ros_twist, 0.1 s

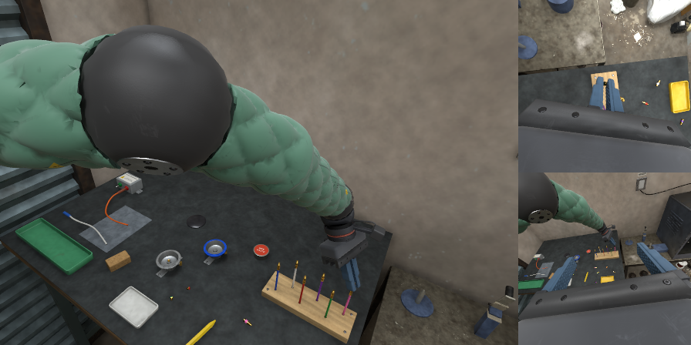R 637 -121 560, 53 78 -34, 83 -55 5, 110. L 948 259 143, 26 -42 -87, -84 -55 1, 7. Camera 648 -154 727, 12 83 -54, 99 -11 6

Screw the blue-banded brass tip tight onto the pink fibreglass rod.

right_twist: {linear: {x: 0.000, y: 0.000, z: 0.000}, angular: {x: 0.00, y: 0.00, z: 0.00}}
right_gripper: {position: 0.110}
left_twist: {linear: {x: 0.004, y: -0.004, z: 0.000}, angular: {x: 0.03, y: -0.02, z: -2.20}}
left_gripper: {position: 0.000}
